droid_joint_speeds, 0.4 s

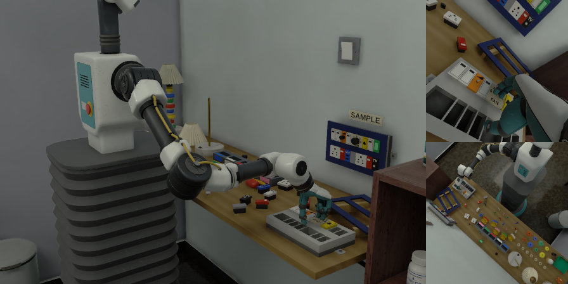R joints -7 53 99 46 -51 9, 432 -479 61, 2 -1 -100, 100 1 2, 54, tips 15 11 124, 24 81 125, 6 80 124, -10 40 66, -21 39 60. Torso joints 437. Base. Camera -540 -1443 682, 51 81 -27, 84 -54 -1

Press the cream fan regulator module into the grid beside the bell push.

[0.03, -0.05, -0.05, 0.00, 0.00, -0.06, 0.41, 0.000, 0.000, 0.000, 0.000, 0.000, 0.000, 0.003, 0.005, 0.002, 0.000, 0.000, 0.000, 0.000, 0.000, 0.000, -0.001, 0.000, 0.000, 0.000]
